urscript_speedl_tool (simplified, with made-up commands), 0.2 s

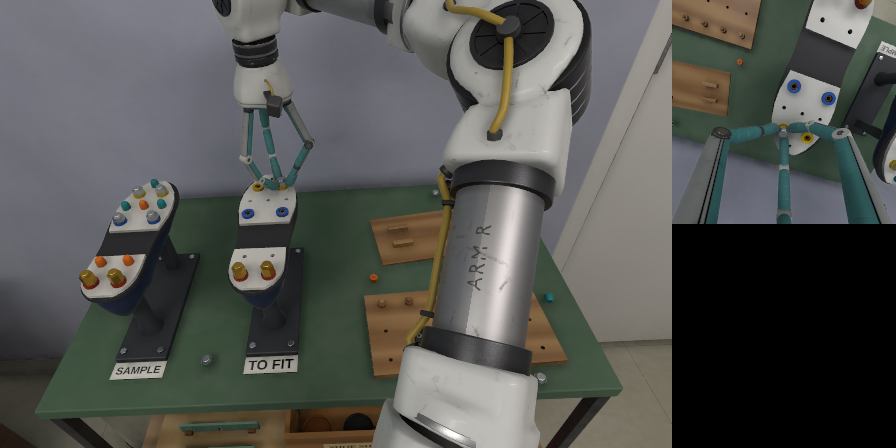R -122 411 574, 0 100 0, -98 0 18, 17, tips 0 -16 199, 13 7 199, -12 7 200. Base. Camera 590, -4 67 74, 100 6 0

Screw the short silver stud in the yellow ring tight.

speedl(in_tool([0.000, 0.000, 0.000, 0.00, 0.00, -1.14]), a=5)
rq_move(220)
set_thumb([0.000, -0.010, 0.000])
set_index([0.006, 0.006, 0.000])
set_middle([-0.009, 0.005, 0.000])
set_base([0.000, 0.000, 0.00])
